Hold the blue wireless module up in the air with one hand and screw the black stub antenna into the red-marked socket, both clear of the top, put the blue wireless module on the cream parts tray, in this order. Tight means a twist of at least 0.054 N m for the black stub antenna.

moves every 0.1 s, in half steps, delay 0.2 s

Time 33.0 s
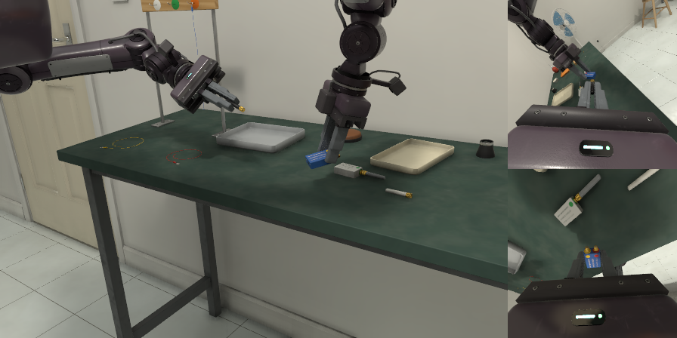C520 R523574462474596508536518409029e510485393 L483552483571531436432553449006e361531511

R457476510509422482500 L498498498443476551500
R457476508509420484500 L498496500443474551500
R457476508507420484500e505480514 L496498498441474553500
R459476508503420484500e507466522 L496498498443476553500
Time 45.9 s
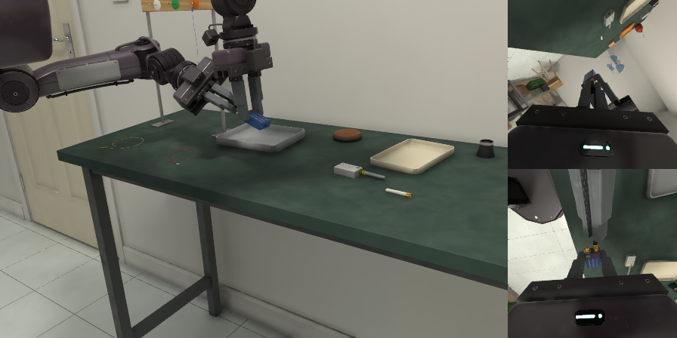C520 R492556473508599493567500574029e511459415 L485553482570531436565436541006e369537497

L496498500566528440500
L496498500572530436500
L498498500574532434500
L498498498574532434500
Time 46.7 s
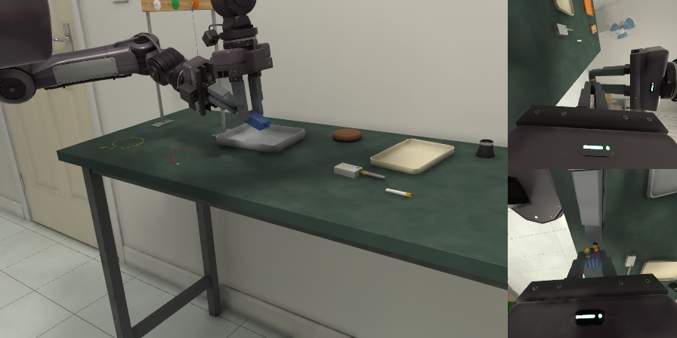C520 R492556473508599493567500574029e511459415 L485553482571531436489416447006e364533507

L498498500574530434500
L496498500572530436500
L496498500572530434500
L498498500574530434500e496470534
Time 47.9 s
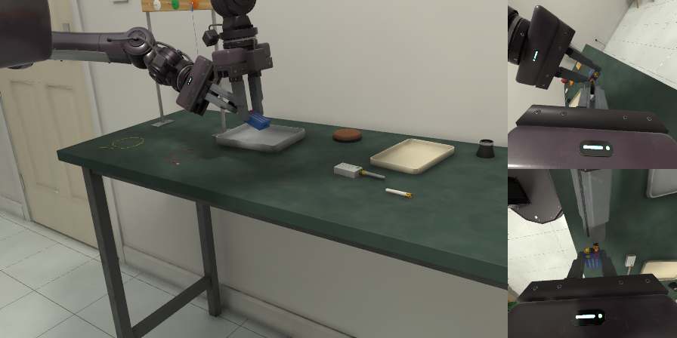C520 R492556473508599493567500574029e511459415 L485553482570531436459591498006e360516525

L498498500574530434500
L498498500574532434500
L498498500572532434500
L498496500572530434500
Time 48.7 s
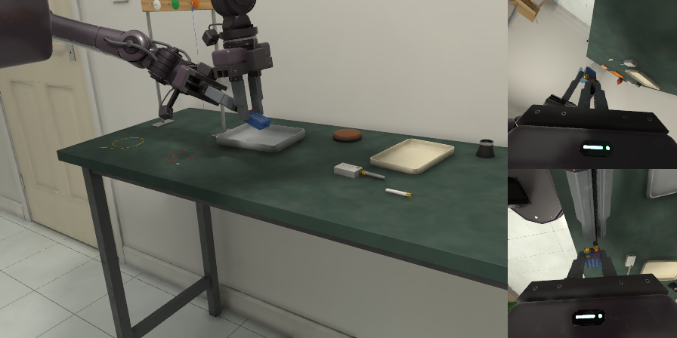C520 R492556473508599493567500574029e511459415 L485553482570531436558528577006e363502532

L498496498572530434500
L498496498572530434500
L498496498572532434500
L498498498572532434500
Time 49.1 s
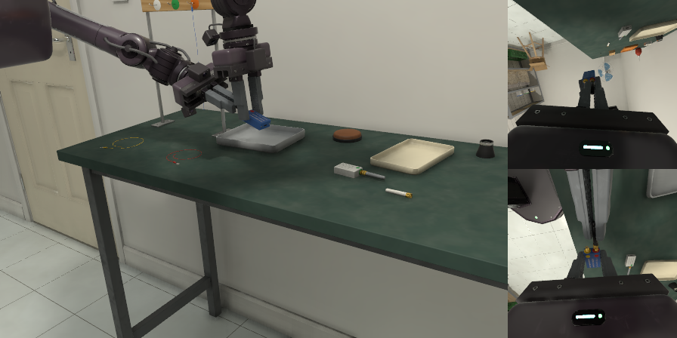C520 R492556473507599493567500574029e511459415 L485553482571531436570455556006e367495534

L496498498557524449500
L496498500527512476500
hold
hold
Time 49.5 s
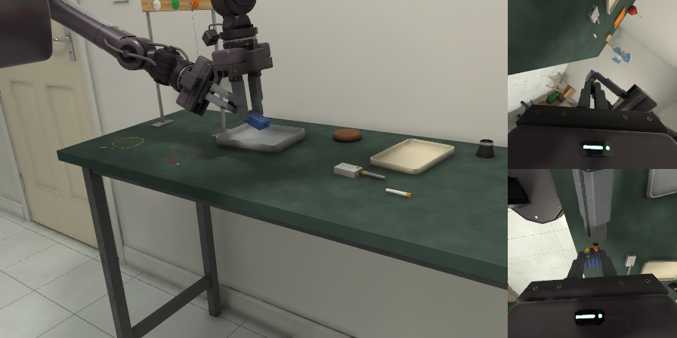C520 R491556473507599493567500574029e511459415 L485553482571531437549414512006e370489534

L496498498498500500511
hold
L498498498500500500500
hold
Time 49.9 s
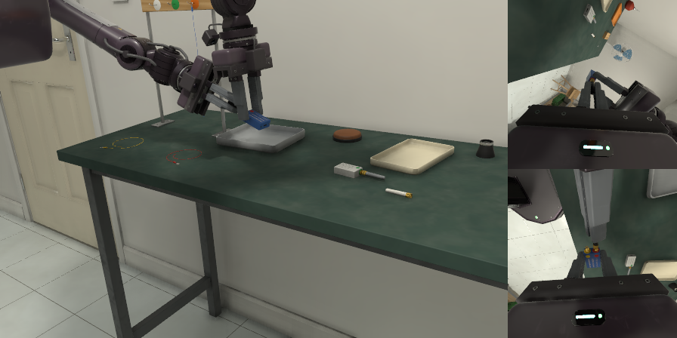C520 R491556473507599493567500574029e511459415 L485553482571531436548413512006e370490534

L496498500
hold
L496498500494498506500
L498498500466486530500
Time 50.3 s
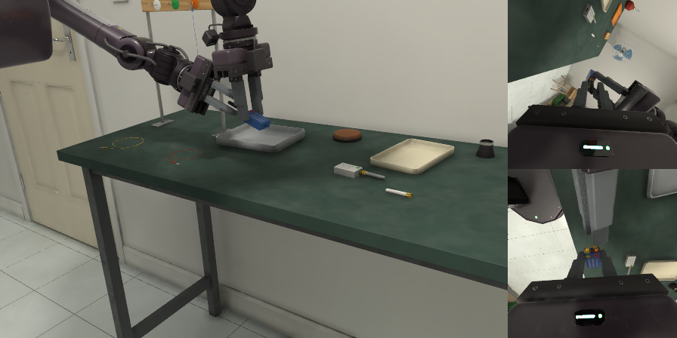C520 R491556473508599493567500574029e511459415 L485553482571531436548413511017e370489534

L498500500439472555500
L496500500426468566500
L496498500422468570500
L498498500422466570500
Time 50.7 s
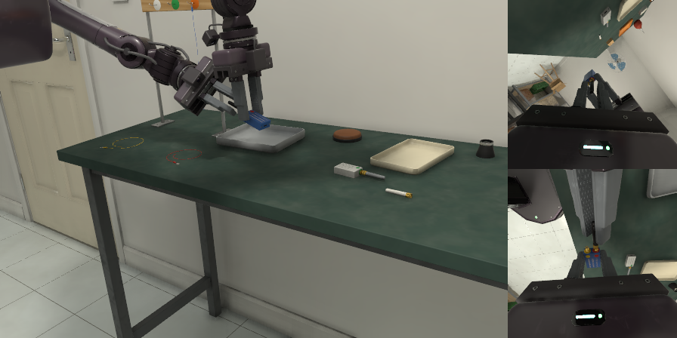C520 R491556473507599493567500574029e511459415 L485553482571531436568447550017e367495534

L498498500424466570500
L496498498424468570500
L496498500424466570500
L498498500424466568500
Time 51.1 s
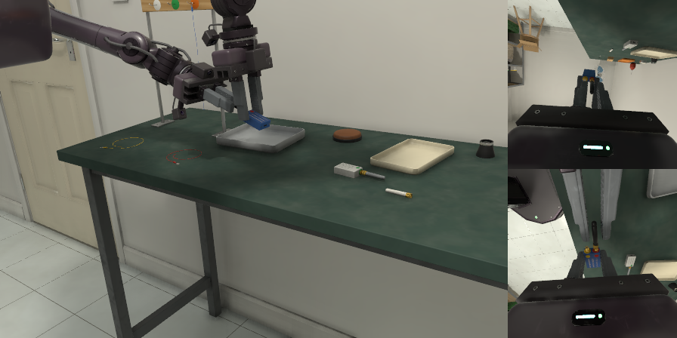C520 R491556473507599493567500574029e511459415 L485553482570531436560523577017e363503532

L498498500424466568500e495530486
L496498500422466570500
L498498500422466570500
L498500500424468570500
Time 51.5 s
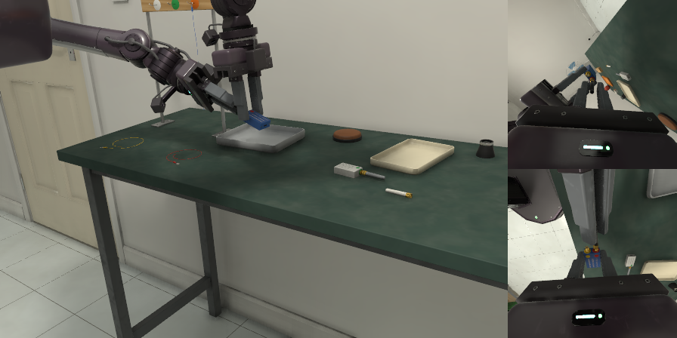C520 R491556473507599493567500574029e511459415 L485553482571531436512584553017e361510529

L498498498424468568500
L498496498422466568500
L496498498424466570500
L496498500424468570500
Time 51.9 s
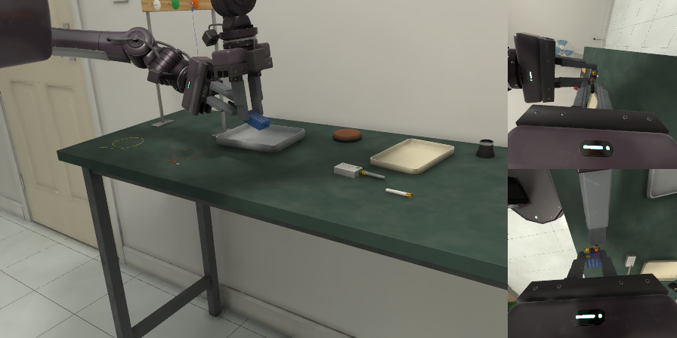C520 R492556473507599493567500574029e511459415 L485553482571530436456590494017e360518524

L498498500422468570500
L498498498422466570500
L496500498424466570500
L496498498424468568500
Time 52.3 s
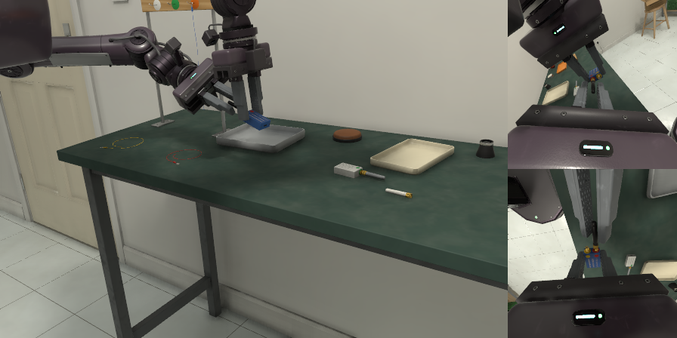C520 R491556473507599493567500574029e511459415 L485553482571531436429536439017e361524518

L498498500424468568500
L498498500422466570500
L498498500422466570500
L498498498424468570500
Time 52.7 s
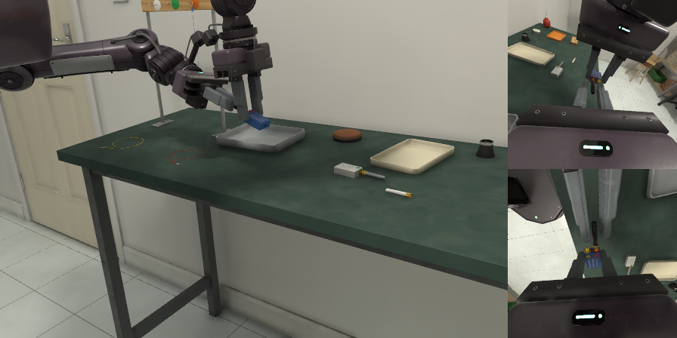C520 R491556473508599493567500574029e511459415 L485553482571531436449459424017e362530511

L498498498424468568500e513510479
L496500500422466570500
L496498500422466570500
L496498498424468568500
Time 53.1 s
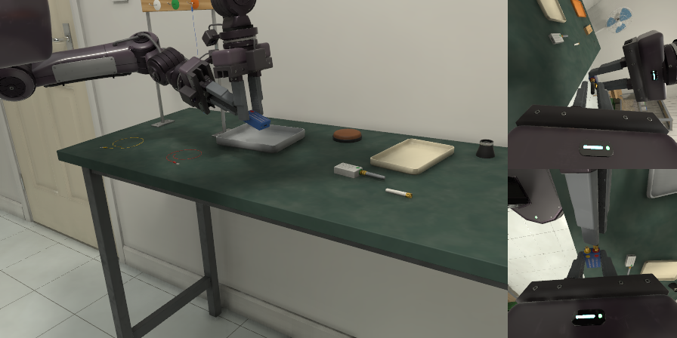C520 R492556473507599493567500574029e511459415 L485553482571531436503409459017e364533505

L498498498424468568500
L498498500422466570500
L498498500428468564500
L496498498456480540500
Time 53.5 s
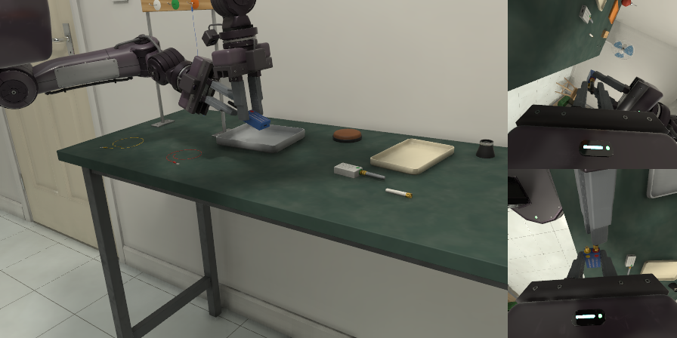C520 R491556473508599493567500574029e511459415 L485553482571531436554418521017e367536499

L496498498485494513500
L498498500498500502500
hold
hold
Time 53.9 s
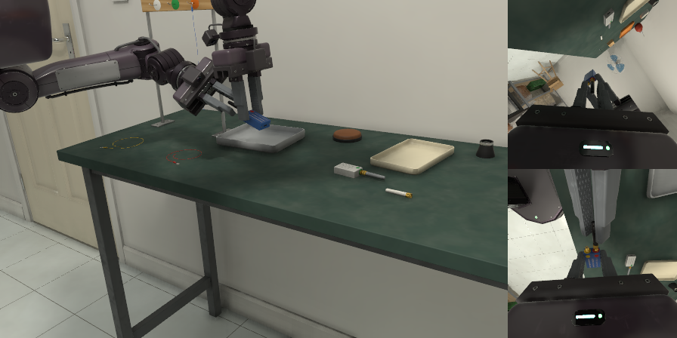C520 R491556473508599493567500574029e511459415 L485553482570531436565435540017e369537497

L496498500500500498483
hold
hold
hold
hold
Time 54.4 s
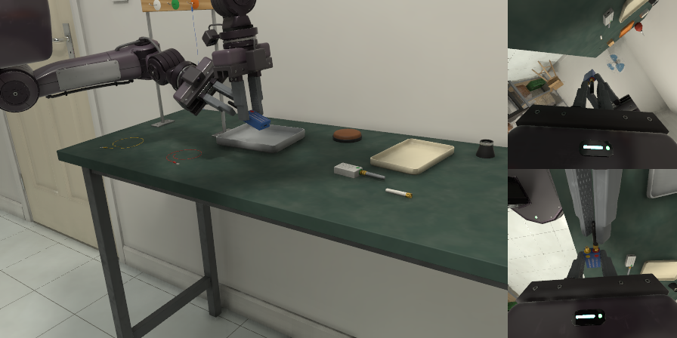C520 R491556473508599493567500574029e511459415 L485553482571530436565435540008e368537497

hold
L498498498506502496500
L498498498534514472500
L498498500563526444500
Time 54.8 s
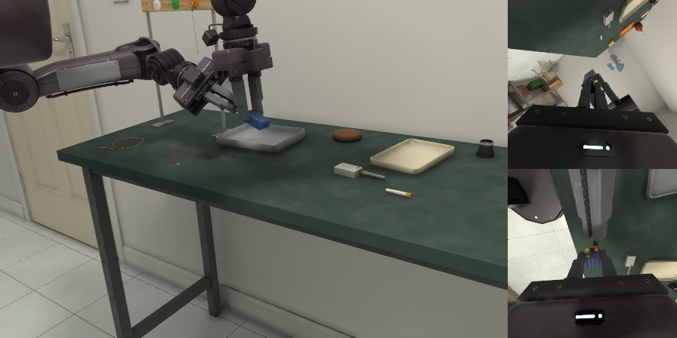C520 R492556473508599493567500574029e511459415 L485553482570531436564434539006e368537497

L496498500574532432500
L496498500576532430500
L498498500578532430500
L498498500578534430500
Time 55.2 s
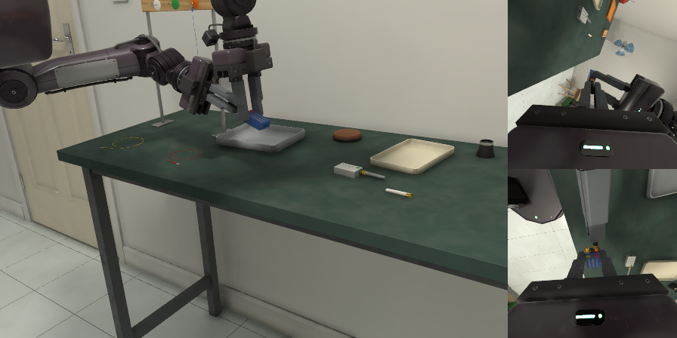C520 R491556473508599493567500574029e511459415 L485553482571530436527405484006e366535502

L498498500578534430500
L498498500578532430500
L496498500578532430500
L496498500576532430500
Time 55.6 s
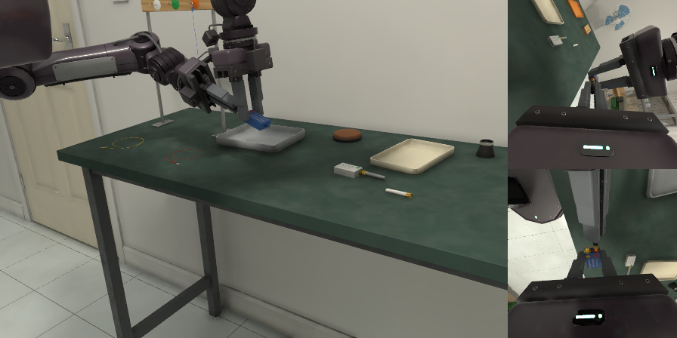C520 R492556473508599493567500574029e511459415 L485553482570531436469432433006e363531509

L498498500576532430500
L498498500578532430500
L498498500578532430500
L498498500578534430500
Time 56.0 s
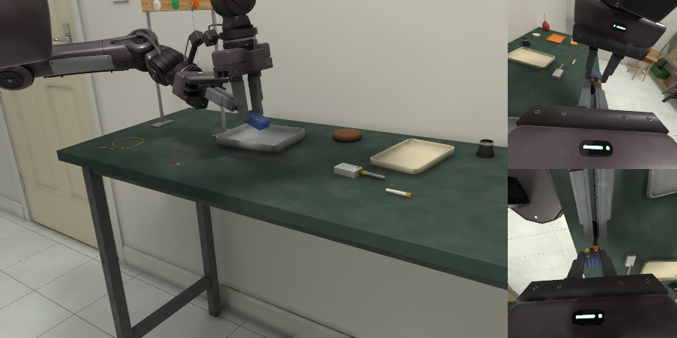C520 R492556473508599493567500574029e511459415 L485553482571531436432504427006e361527515

L498498500578534430500
L498498500576532430500
L498498500576532430500
L498498500578532430500e502462528
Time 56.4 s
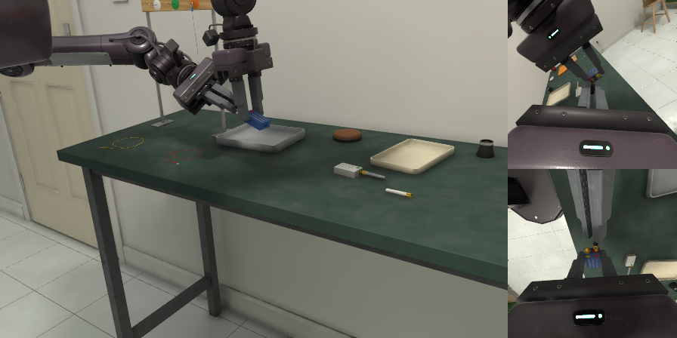C520 R492556473508599493567500574029e511459415 L485553482570531436439573468006e360521521

L498498500578532430500
L498498500578534430500
L498498500576534430500
L498498500576532430500
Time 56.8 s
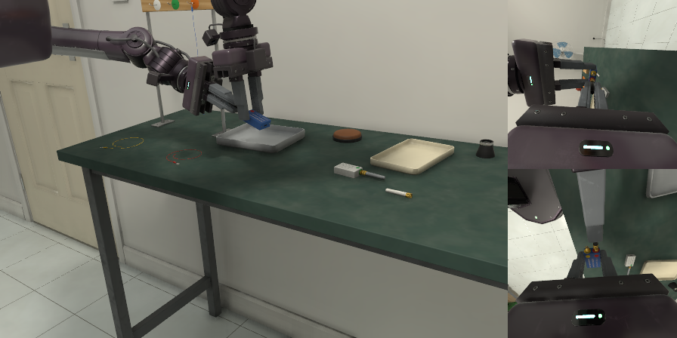C520 R492556473508599493567500574029e511459415 L485553482570531436487594531006e361513527

L498498500578532430500
L498498500578534430500
L498498500576534430500
L498498500576532430500
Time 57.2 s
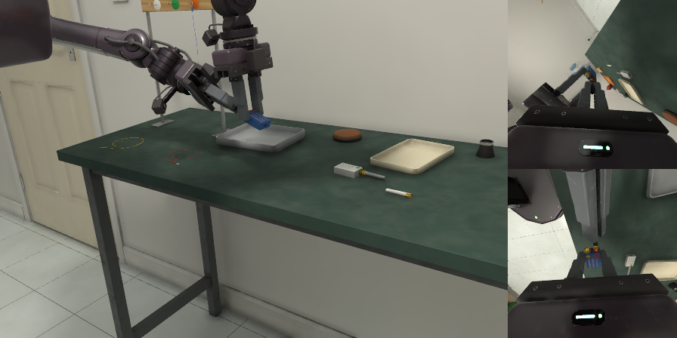C520 R492556473508599493567500574029e511459415 L485553482570531436543553573006e362505531

L498496500576532430500
R496498498 L498496498578534430500
L498496498578534430500
L498498498576534430500
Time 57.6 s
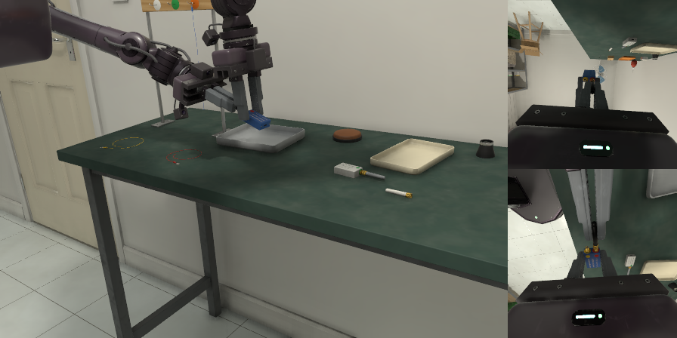C520 R491556473508599493567500574029e511459415 L485553482570531436571477567006e365498533

L498498500576534430500
L498498500572530434500e528464500
L496498500544518458500
L496498500515506487500
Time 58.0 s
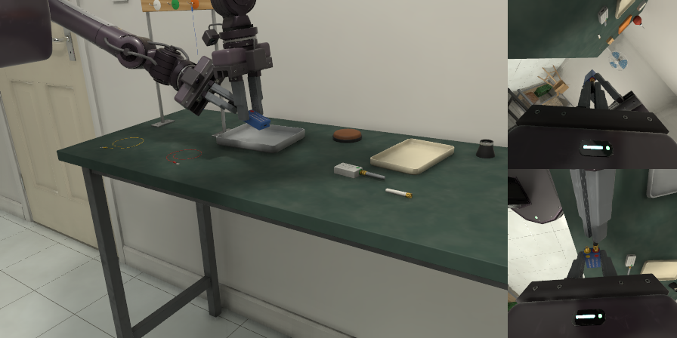C520 R491556473508599493567500574029e511459415 L485553482571531436553417519006e370490534

hold
hold
L498498500500500500511
hold
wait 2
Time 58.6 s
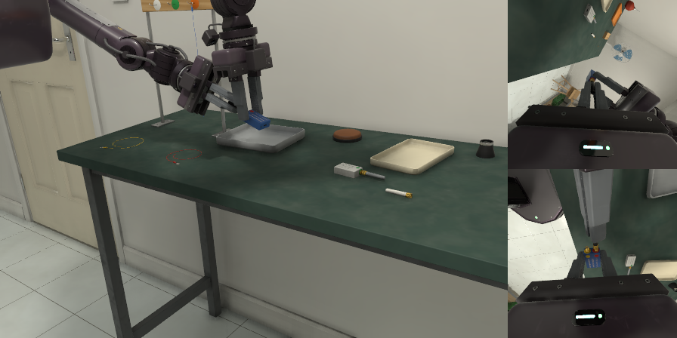C520 R491556473507599493567500574029e511459415 L485553482571531436548413511006e371488534

hold
hold
L496498498494498504500
L496498498466486530500
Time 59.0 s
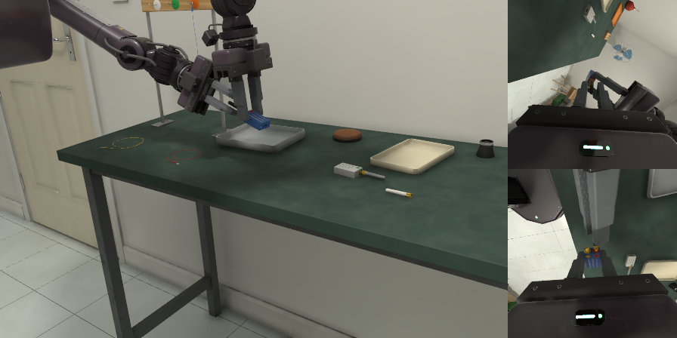C520 R491556473507599493567500574029e511459415 L485553482571531436548413511017e371488534

L496500498439474557500
L496500498426468566500
L496498500424466568500
L496498500422466570500
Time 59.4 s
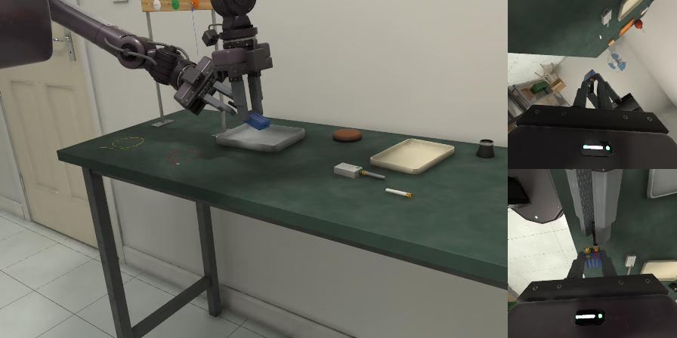C520 R491556473507599493567500574029e511459415 L485553482571531436568447550017e367494534

L498498500422466570500
L498498500424468570500
L498498500424468568500
L498498500424466568500
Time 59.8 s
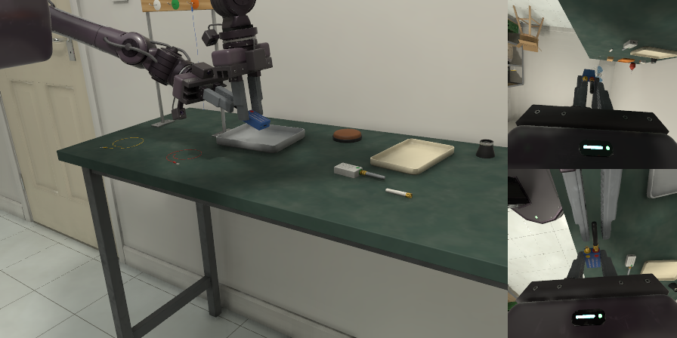C520 R491556473508599493567500574029e511459415 L485553482570531436560523577017e364502532

L496498500424466570500
L496498500424466570500
L498500500422466570500
L498500498422466568500
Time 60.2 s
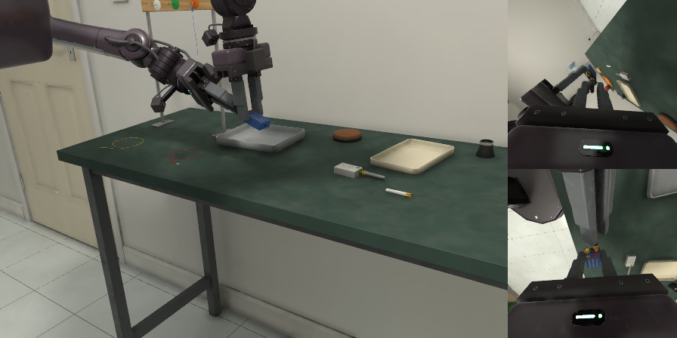C520 R491556473507599493567500574029e511459415 L485553482571531436512584553017e361510529

L498498498424468568500
L498496498424468570500
L498498500422466570500e503524480
L496498500422466570500
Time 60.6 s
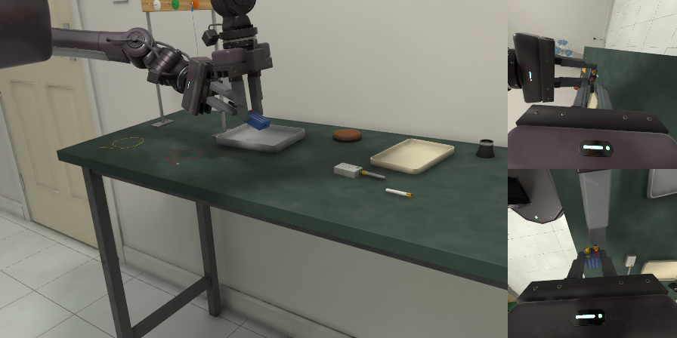C520 R491556473507599493567500574029e511459415 L485553482570531436456590495017e360517524

L496498500424468568500
L496498498424468568500
L498498498424468570500
L498498500424466570500
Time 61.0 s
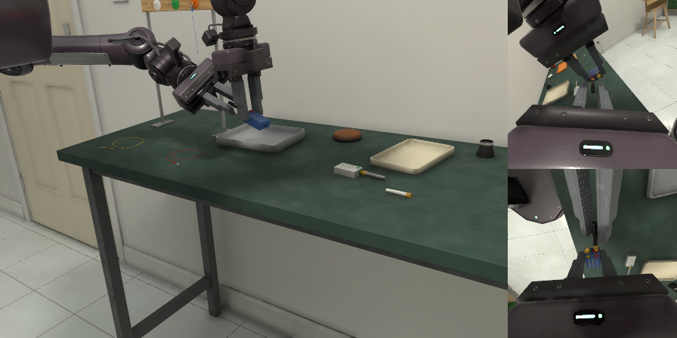C520 R491556473508599493567500574029e511459415 L485553482571530436429537440017e360524519

L498498498422466570500
L496500498422468570500
L496498498422468568500
L498498500424466568500
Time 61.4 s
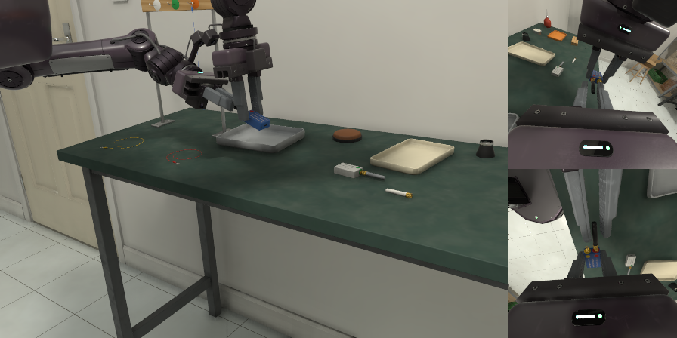C520 R491556473508599493567500574029e511459415 L485553482570531436449459424017e362529513

L498498500424468570500
L498498498422468570500
L496498500422466570500
L496498500424466570500
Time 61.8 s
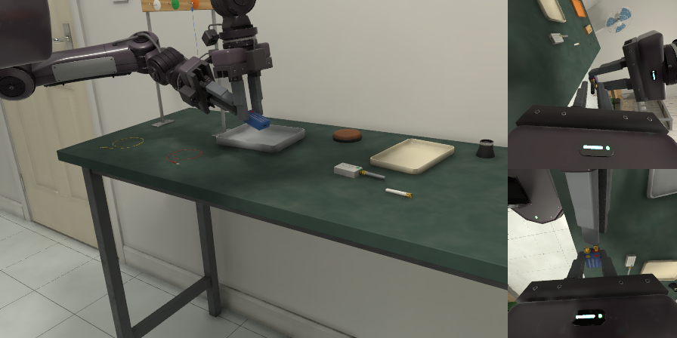C520 R491556473508599493567500574029e511459415 L485553482570531436502409459017e364533506

L498498498424468568500
L498498498424468568500
L498498500428468564500
L498498500456480540500
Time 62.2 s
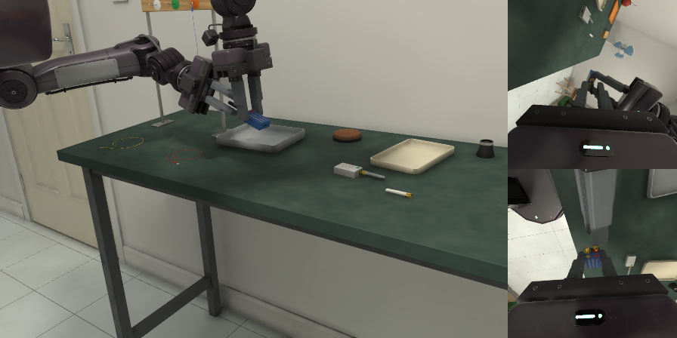C520 R491556473508599493567500574029e511459415 L485553482570531436554418520017e367536499

L496498498485494513500
hold
L496500500500500500500
L496500500500500500483
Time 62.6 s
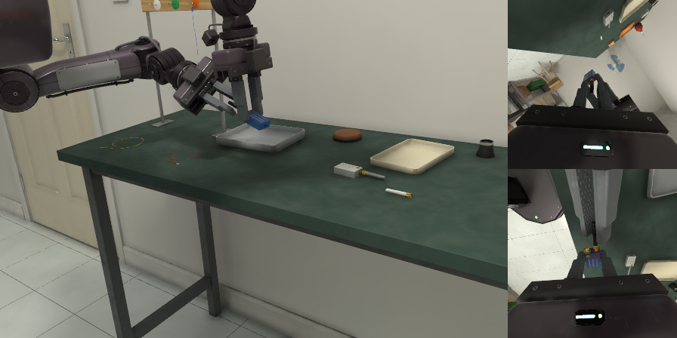C520 R491556473508599493567500574029e511459415 L485552482570531436565435540017e368537497

hold
hold
hold
hold
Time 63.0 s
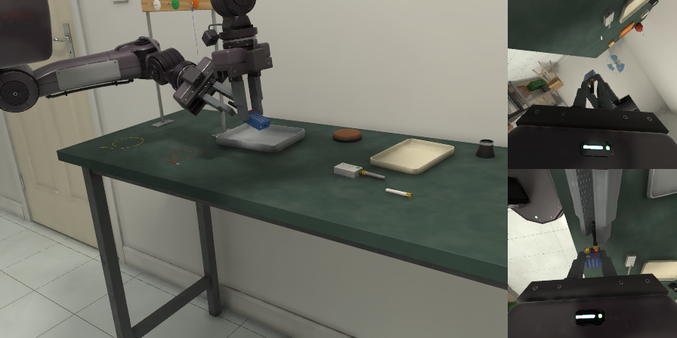C520 R491556473508599493567500574029e511459415 L485553482570531436565435540012e368537497

hold
L498498500504502494500
L498498500532514470500
L498498500563526444500
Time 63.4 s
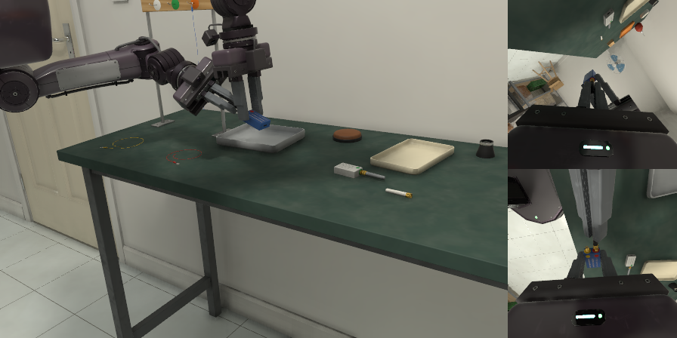C520 R491556473508599493567500574029e511459415 L485553482570531436564434539006e368537497

L498496500576532432500
L496496500578534430500
L498498498576534430500e488482537
L498498498576532430500
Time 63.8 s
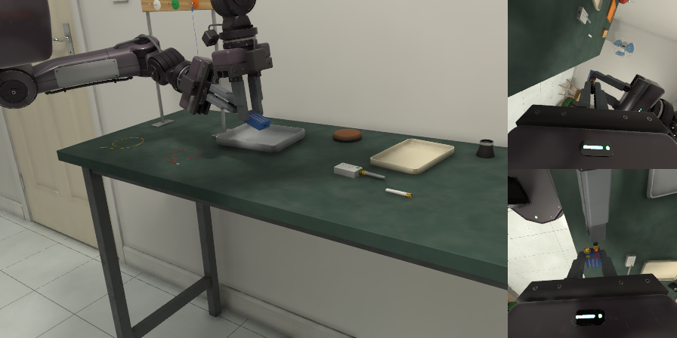C520 R491556473508599493567500574029e511459415 L485553482570531436526405483006e366535503

L496498500578532430500
L496498500578534430500
L498498500578534430500
L498498500578532430500
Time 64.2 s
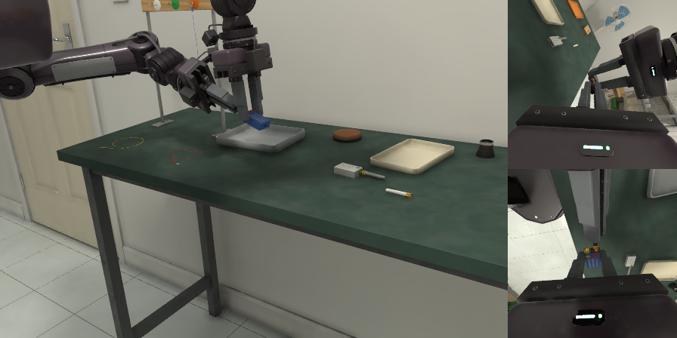C520 R491556473508599493567500574029e511459415 L485553482570530436469432433006e363531510

L496498500578532430500
L496498500578532430500
L498500500576532430500
L498500500576532430500
